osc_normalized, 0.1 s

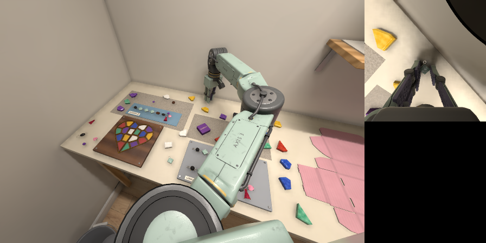R 808 -300 804, 0 0 -100, 28 -96 0, 22. Base. Head -11 49. Camera 233 -15 1290, 65 -13 -75, -20 -98 0

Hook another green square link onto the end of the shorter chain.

[0.000, -0.001, 0.054, 0.000, 0.000, 0.000, 0.69, 0.000, 0.000, 0.000, 0.000, 0.000]
